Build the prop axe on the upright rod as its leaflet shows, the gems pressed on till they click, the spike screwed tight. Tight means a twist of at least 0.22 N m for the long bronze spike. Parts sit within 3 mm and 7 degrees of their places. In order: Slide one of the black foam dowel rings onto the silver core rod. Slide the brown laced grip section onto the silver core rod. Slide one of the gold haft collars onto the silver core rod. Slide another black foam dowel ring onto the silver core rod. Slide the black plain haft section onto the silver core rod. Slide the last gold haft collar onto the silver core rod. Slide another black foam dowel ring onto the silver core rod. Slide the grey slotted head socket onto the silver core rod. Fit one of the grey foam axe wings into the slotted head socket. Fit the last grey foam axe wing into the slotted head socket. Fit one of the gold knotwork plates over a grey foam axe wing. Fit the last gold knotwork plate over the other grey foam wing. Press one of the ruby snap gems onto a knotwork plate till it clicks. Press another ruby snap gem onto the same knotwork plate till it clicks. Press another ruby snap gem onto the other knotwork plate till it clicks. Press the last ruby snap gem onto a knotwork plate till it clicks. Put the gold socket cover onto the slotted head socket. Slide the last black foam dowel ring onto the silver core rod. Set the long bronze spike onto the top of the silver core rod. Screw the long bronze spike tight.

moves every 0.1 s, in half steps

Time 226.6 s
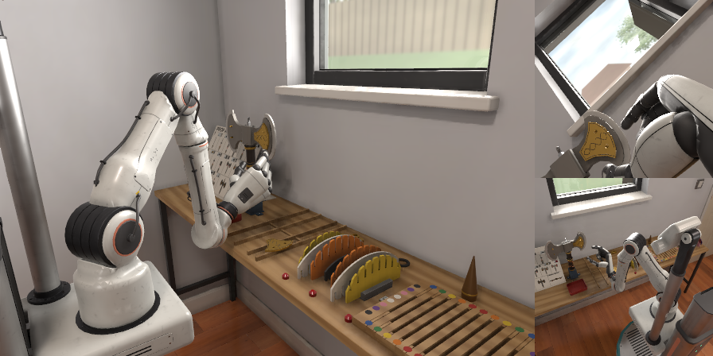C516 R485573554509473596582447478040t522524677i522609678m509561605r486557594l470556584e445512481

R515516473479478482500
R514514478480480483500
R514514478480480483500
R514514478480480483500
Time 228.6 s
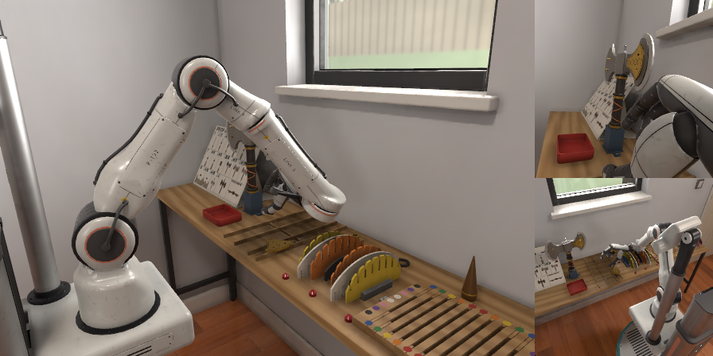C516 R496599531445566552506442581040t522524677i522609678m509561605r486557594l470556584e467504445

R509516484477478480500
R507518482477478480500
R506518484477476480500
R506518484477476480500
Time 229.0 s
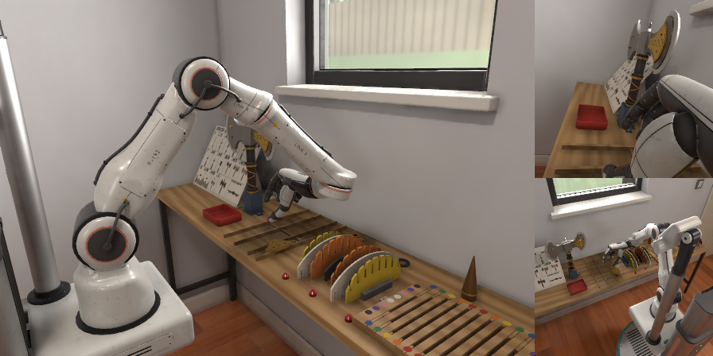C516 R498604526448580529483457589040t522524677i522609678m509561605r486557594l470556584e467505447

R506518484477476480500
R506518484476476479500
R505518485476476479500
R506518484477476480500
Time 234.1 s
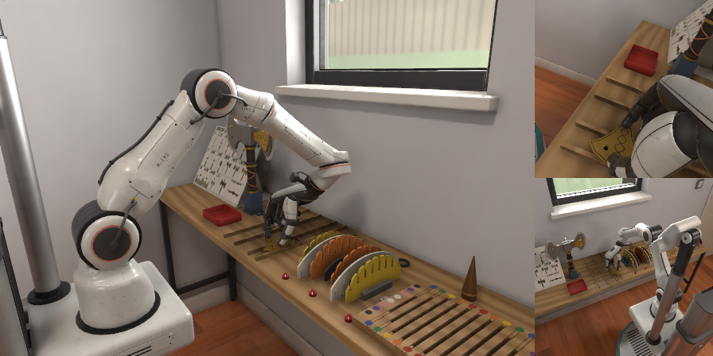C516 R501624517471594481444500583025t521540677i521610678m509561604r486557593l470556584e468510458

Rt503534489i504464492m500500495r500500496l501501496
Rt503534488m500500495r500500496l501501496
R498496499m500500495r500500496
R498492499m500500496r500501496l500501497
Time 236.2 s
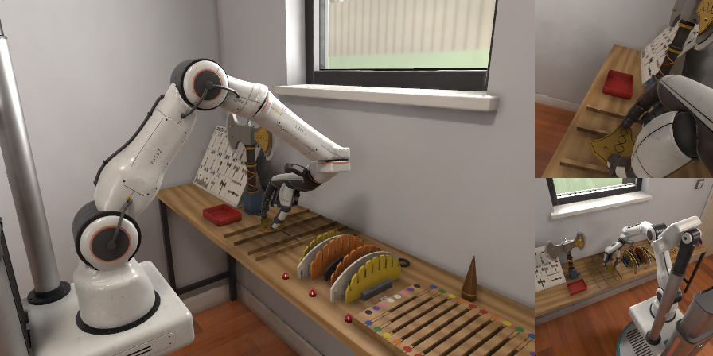C516 R497611524459591501461482590026t521539677i521610678m509564589r486561580l469559572e465505453

R483476525522526517500
R482476524522526517500
R482478524521528518500
R482478527521526518500
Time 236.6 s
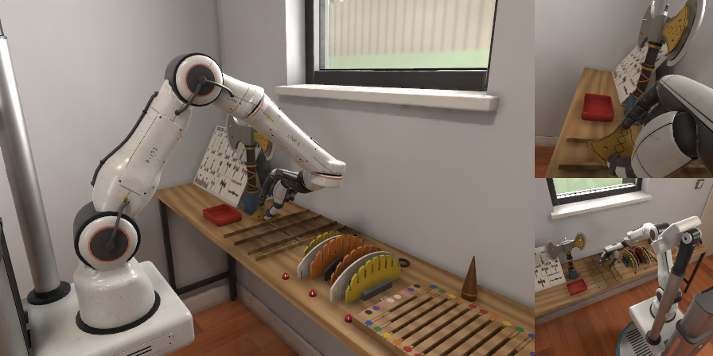C516 R493606531451584524483463592026t521539677i521610678m509564589r486561580l469559572e463503450

R481478526522526517500
R481478526521526515500
R481478526520526517500
R479480527521526518500
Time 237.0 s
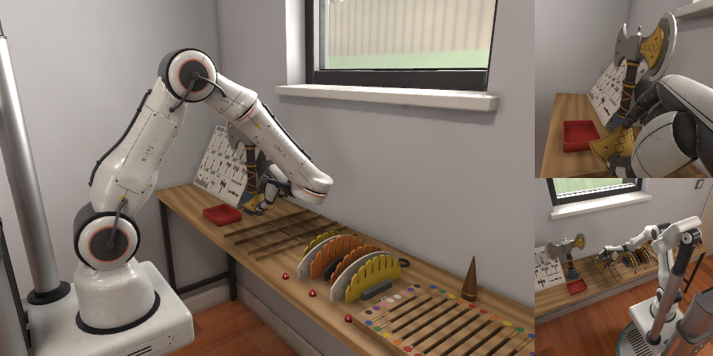C516 R489601539449572547506449586026t521539677i521610678m509564589r486561580l469559572e460501448

R476480527522526517500
R476478527522526517500
R476478527521526518500
R476480527521526518500
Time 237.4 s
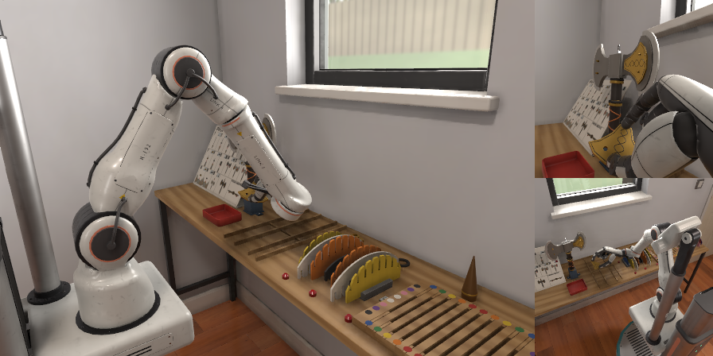C516 R485595546452557567530439573026t521539677i521610678m509564589r486561580l469559572e457499448

R475480529522526517500
R474480527522524517500
R472480529522524517500
R474480530522526517500
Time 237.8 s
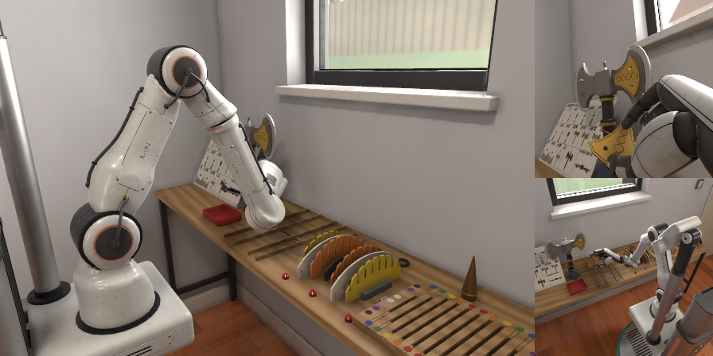C516 R481590554462539584550433555026t521539677i521610678m509564589r486561580l469559572e454499452

R473480532522526517500
R473480532522524517500
R473478532522524517500
R473478532522526517500
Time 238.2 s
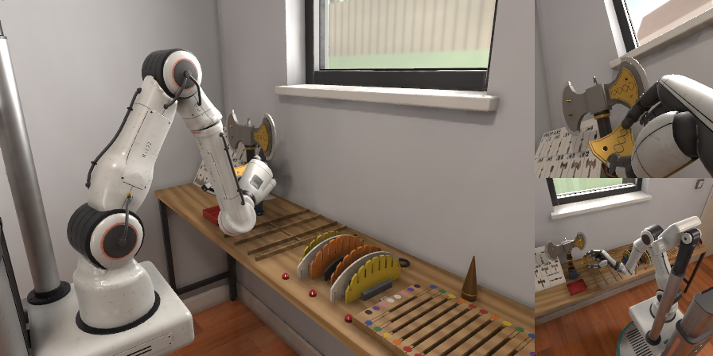C516 R476585561476522595567433532026t521539677i521610678m509564589r486561580l469559572e449500461

R471480533524526518500
R470480535524526518500
R471478536522526517500
R471476536522526517500
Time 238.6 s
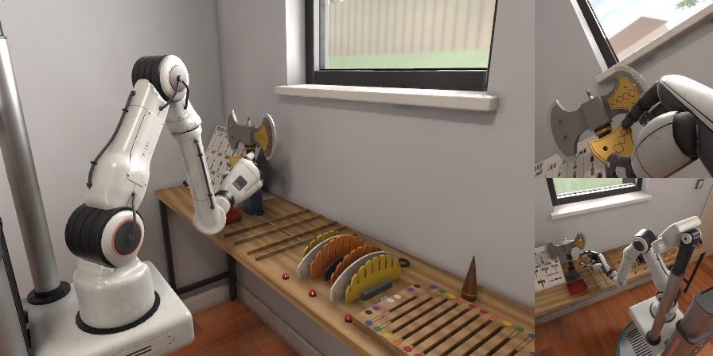C516 R473580568492507599578438510026t521539677i521610678m509564589r486561580l469559572e440503472

R471478536524524515500
R469478536524524515500
R470476538523526517500
R470476538522526517500
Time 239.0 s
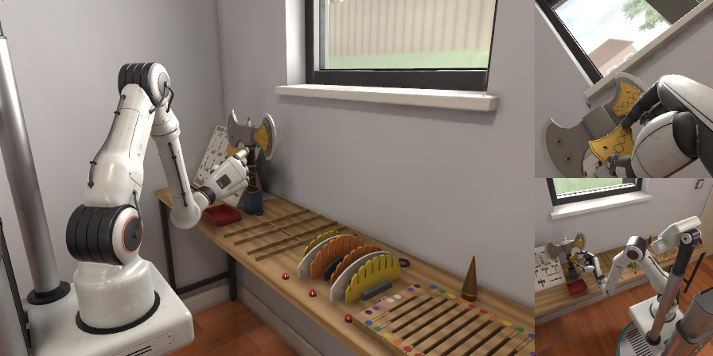C516 R468574577515489598585450482026t521539677i521610678m509564589r486561580l469559572e428506481

R470476538522526517500
R469476539523526517500
R469474539522524517500
R472474539522524517500
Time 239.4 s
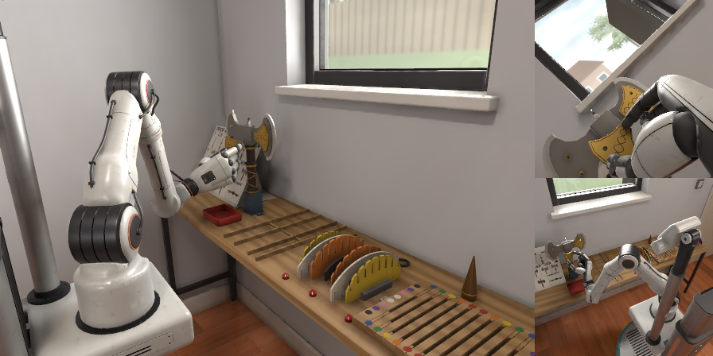C516 R463570583533478592584463460026t521539677i521610678m509564589r486561580l469559572e416511487

R472476539522526517500
R472476539521526515500
R474474539521524515500
R476472537521524515500
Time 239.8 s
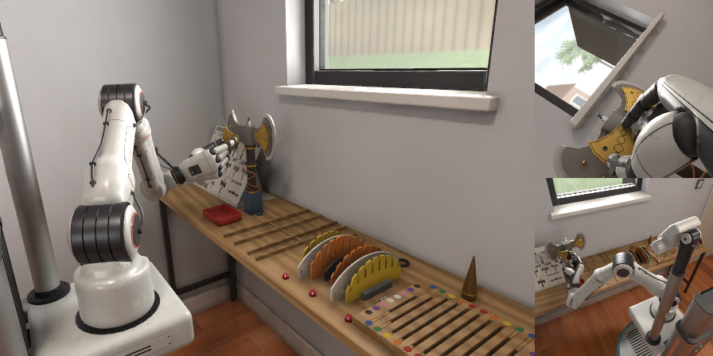C516 R458564593556468576576484437026t521539677i521610678m509564589r486561580l469559572e408518494

R477476536519524514500
R480478533517520514500
R488482529514514512500
R501486520509508505500
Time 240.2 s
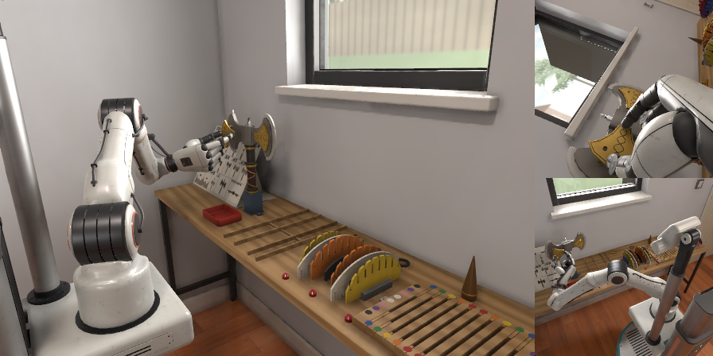C516 R456560599570466563567499425026t521539677i521610678m509564589r486561580l469559572e404527500

R511494515
hold
R503498500
hold
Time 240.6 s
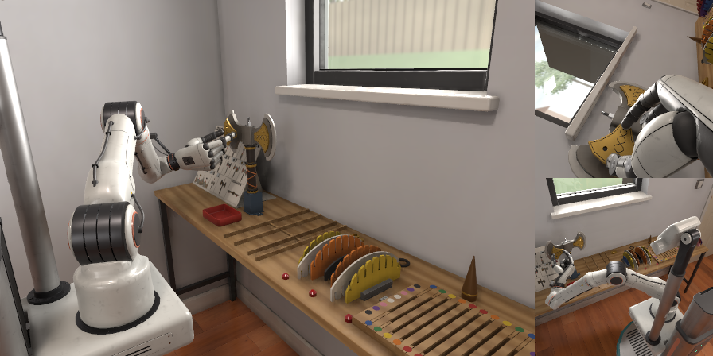C516 R457559601570466563566500425026t521539677i521610678m509564589r486561580l469559572e405529501

R500498497500500500500
hold
hold
R502500504504500498500
R504502511505500497500
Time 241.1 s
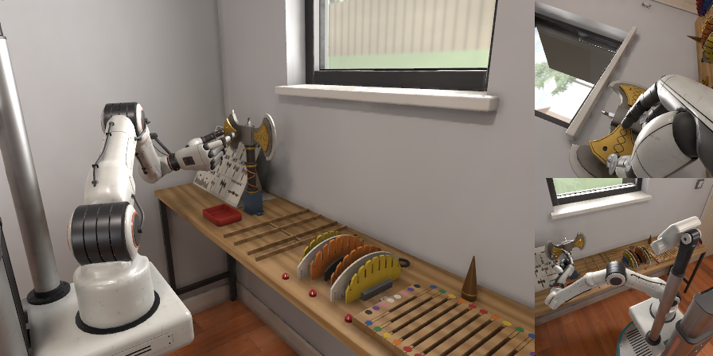C516 R457560602570464562566501425026t521539677i521610678m509564589r486561580l469559572e405530502

R508502515505502497500
R509498513507500498500
R512500513
R514498512501500498500
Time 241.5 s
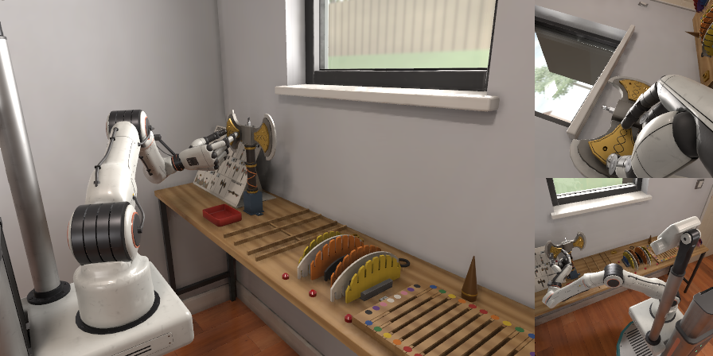C516 R459560605570461560566502425026t521539677i521610678m509564589r486561580l469559572e406535505

R509498511501504498500
R506498511500510500500
R507498514500518500500
R508498515500522500500
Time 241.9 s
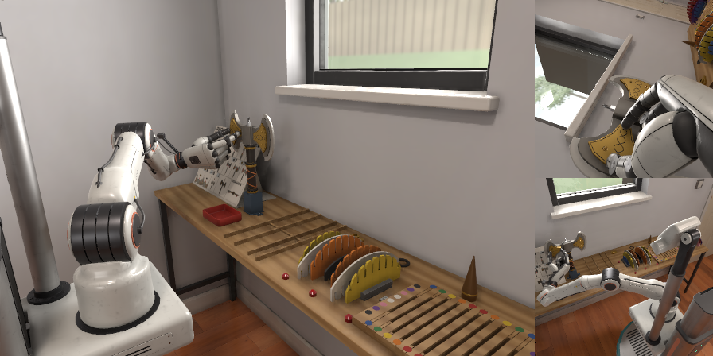C516 R461560608575461554559503419026t521539677i521610678m509564589r486561580l469559572e407544509

R507498514498520499500
R507498514498516499500
R506498511501514498500
R503498508501510498500
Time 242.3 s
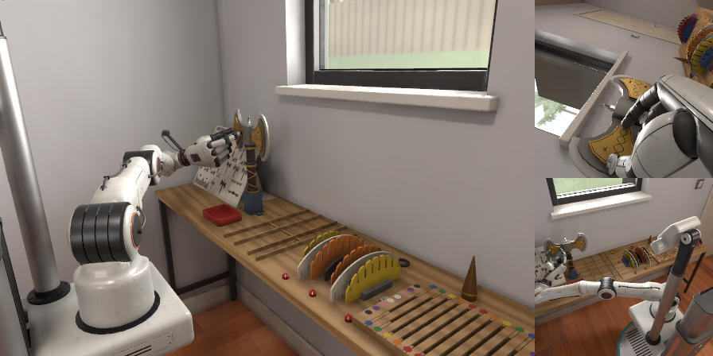C516 R464560611582462542547502412026t521539677i521610678m509564589r486561580l469559572e408565514

R502498501500506497500
hold
hold
hold
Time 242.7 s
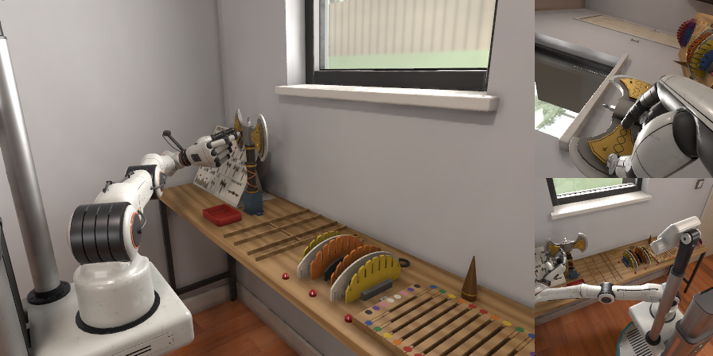C516 R464560611583461540544502410026t521539677i521610678m509564589r486561580l469559572e408576514

hold
R501496496
R501496496502500501500t503533489i504466492m500500501
Rt502519494i503475495m500498505r500499502l501498503
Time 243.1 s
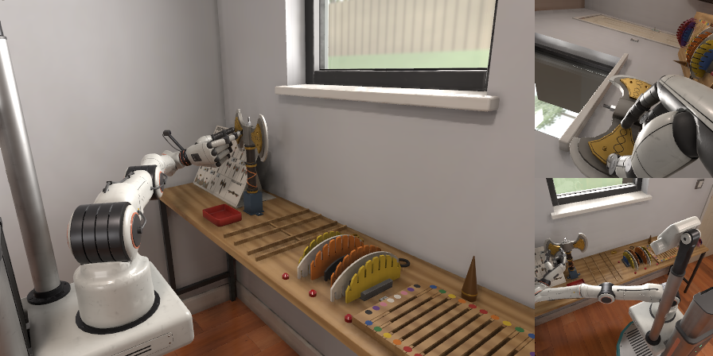C516 R464560611583461540544502410026t521539677i522610678m509564590r486561580l469559572e408576514

Rt500498499i500489499m500497511r500497509l501498504
Rt500487500i499497500m500501511r500495509l501497510
Rt500487500i499500500m500500510r500498510l501498509
Rt501489500r500500506
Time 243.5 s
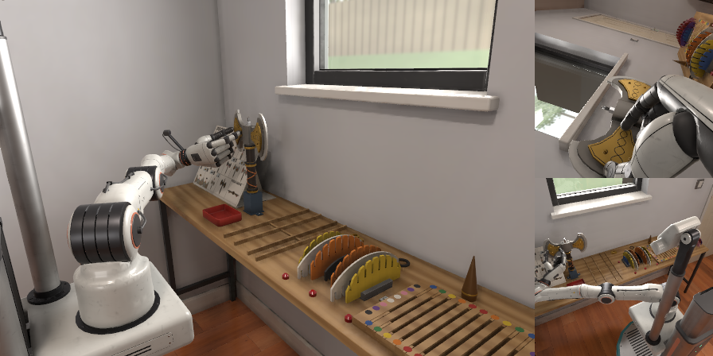C516 R464560611583461540544502410037t521526677i521607678m509562604r486557592l470556583e408577514

Rt500496500m500500502r500500503
Rt501500500m500500501r500500501l500500501
R498498496t500501500
R494498492t500501500e496484502
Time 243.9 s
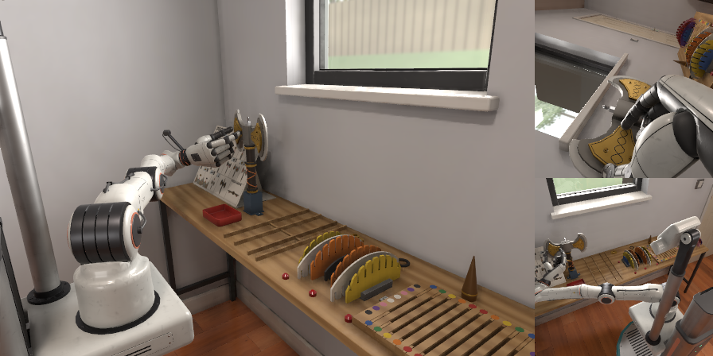C516 R464560611583461540544502410039t522525677i521608678m509562605r486557594l470556585e408577514

R485498487i500499500
R473496482
R467496477
R463496476
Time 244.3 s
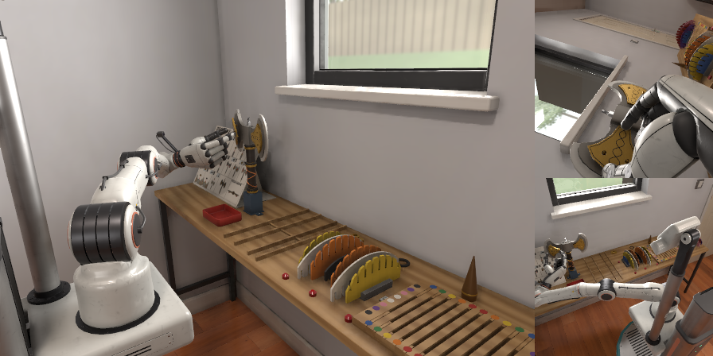C516 R458560608583461541545502411039t522525677i521608678m509562605r486557594l470556585e405565513

R467496477
R476498482
R486496488
R494496495
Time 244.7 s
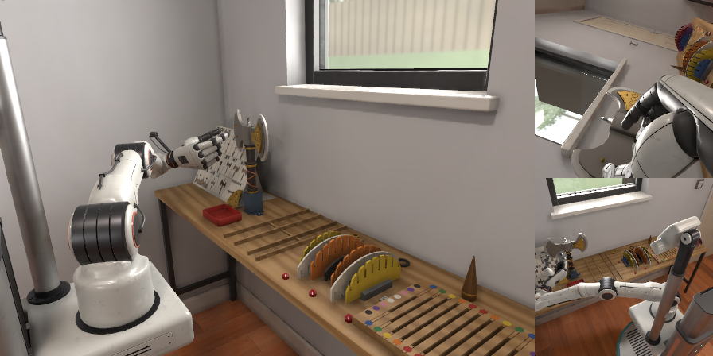C516 R453560605583461541545502411039t522525677i521608678m509562605r486557594l470556585e403559512

hold
hold
R501498496
hold
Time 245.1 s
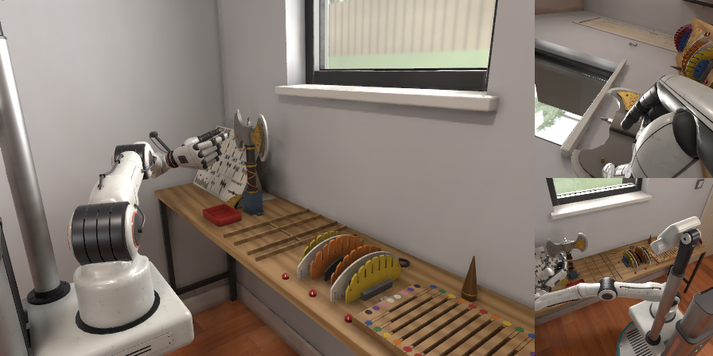C516 R453560605583461540544502410039t522525677i521608678m509562605r486557594l470556585e403560512

hold
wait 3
R500498494
hold
R501496496
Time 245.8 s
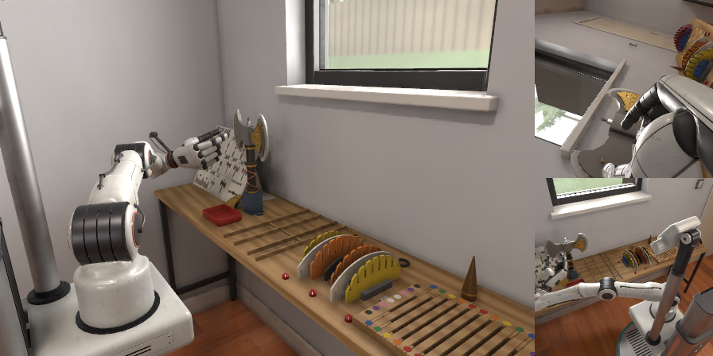C516 R453560605583461540544502410039t522525677i521608678m509562605r486557594l470556585e403559512

hold
hold
Rt500498501i500503501
Rt500488502i500515502
Rt500475501i500524501
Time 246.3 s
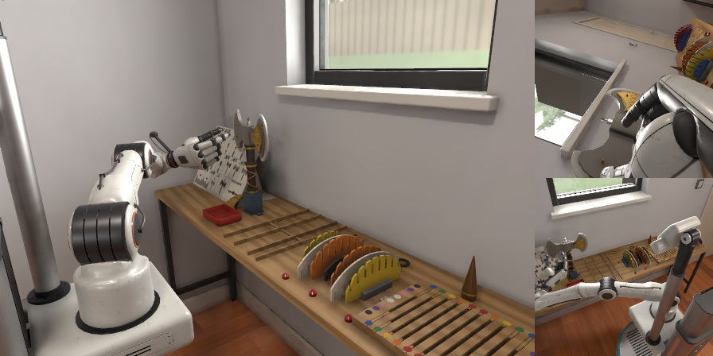C516 R453560605583461540544502410053t521516678i521619680m509562605r486557594l470556585e403559512

Rt500472500i500532498
Rt500473497
Ri501513497
hold
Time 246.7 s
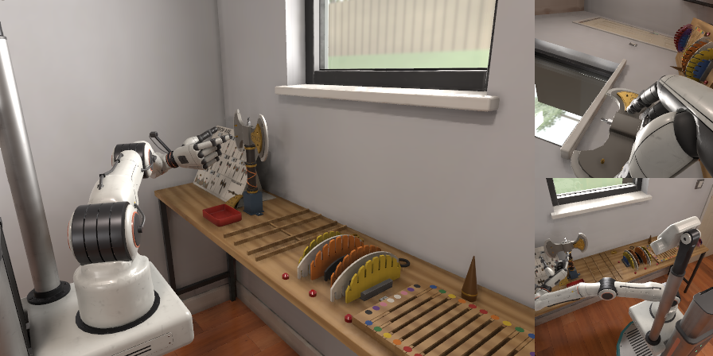C516 R453560605583461540544502410098t522486676i522647676m509562605r486557594l470556585e403559512

hold
Ri500501500
hold
hold
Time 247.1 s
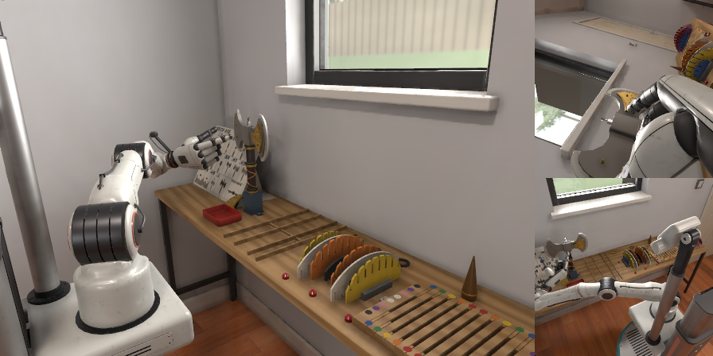C516 R453560605583461540544502410100t521485675i522649676m509562605r486557594l470556585e403559512

R501494496497500497500t500506501i500499500
R502488494494498495500t500511502i500494502
R506480490491498489500t500515501i500489502
R510474485486496485500t500512500i500485501
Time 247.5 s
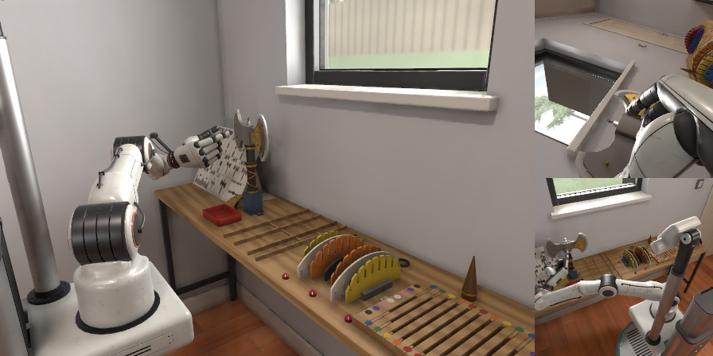C516 R454557604580459544545494411080t522499677i522638679m509562605r486557594l470556585e404554511

R512468484480494480500t500510500i500488500
R511460481478494476500t499511500i499491500
R514460481480494475500t499513500i499489500
R515462479481492473500t500511500i500490500
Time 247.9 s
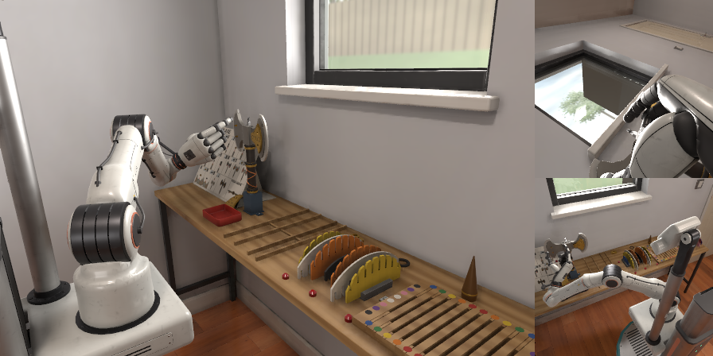C516 R456549601569454556548471417057t521514677i521622678m509562605r486557594l470556585e408539506

R514466481479490472500t500509499i500491499
R514468481481488473500t500508494i500489494
R513470482484486473500t500509487i500488488
R513472482484484473500t501507486i502488481
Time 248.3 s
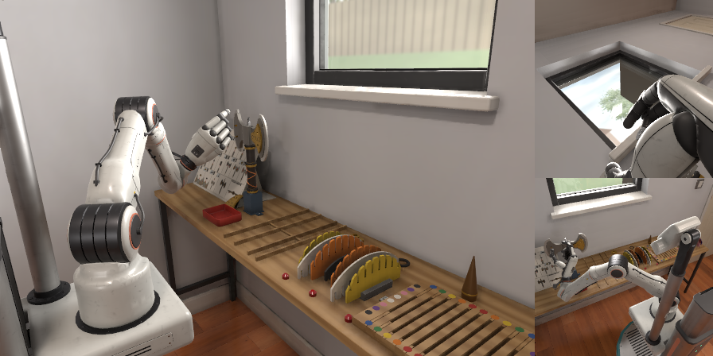C516 R458542598552451570547448429036t521527667i522606668m509562605r486557594l470556585e414527500

R512478484484484473500t500503492i502489485
R512482484484484473500t502506490i502490492
R510486482484482473500t502511492i501491498
R510486479485480474500t502511495i501495500
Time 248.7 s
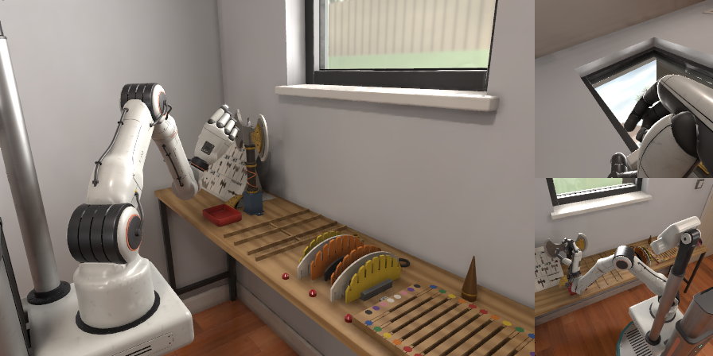C516 R459539595531453582544430443020t524536655i524593656m509562605r486557594l470556585e422518494

R511490478485480474500t501508499i500497500
R511494478485480471500t499498501i500496498m500500499r500500499l500500499
R510498477485480471500t500499500i500499500m499500500r500501500l501500500
R509502474485480474500t500500499i500498500
